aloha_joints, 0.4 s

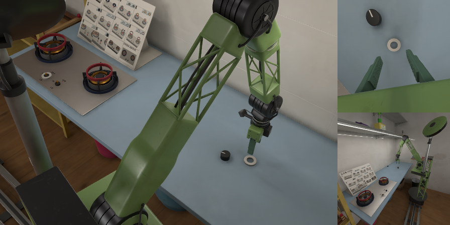R joints 0 34 128 0 19 70, 673 -4 961, 0 0 -100, 94 34 0, 62. Torso joints 698. Base. Camera -182 -548 2077, 44 56 -70, 79 -61 0
[0.005, 0.594, 2.226, -0.008, 0.326, 1.224, 0.59, 0.698, 0.000, 0.000, 0.000]

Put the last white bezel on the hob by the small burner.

[0.002, 0.704, 2.249, -0.013, 0.192, 1.233, 0.59, 0.699, 0.000, 0.000, 0.000]
